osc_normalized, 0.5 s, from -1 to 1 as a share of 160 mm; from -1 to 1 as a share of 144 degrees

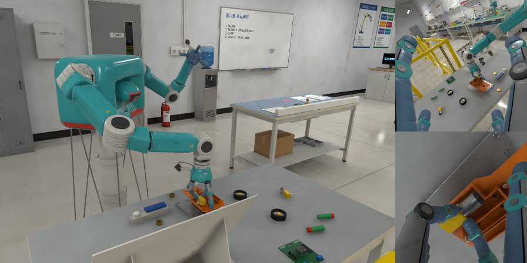R 519 -289 936, -4 3 -100, 70 71 0, 12, tips 0 -14 122, 80 0 120, 0 12 122, -75 0 122. L 358 288 1395, 23 -97 -9, -90 -25 36, 126, tips 0 73 123, 73 0 123, 0 -73 123, -73 0 123. Base. Camera 703 -1253 1498, -19 93 -30, 98 21 2

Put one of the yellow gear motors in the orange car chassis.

[0.017, 0.000, -0.017, 0.000, 0.000, 0.000, 1.00, 0.000, 0.000, 0.000, 0.000, 0.000, 0.000, 0.000, 0.000, 0.000, 0.000, 0.000, 0.000, 0.000, 0.000, 0.000, 0.000, 0.000, 0.000, -1.00, 0.000, 0.000, 0.000, 0.000, 0.000, 0.000, 0.000, 0.000, 0.000, 0.000, 0.000, 0.000, 0.000, 0.000, 0.000]
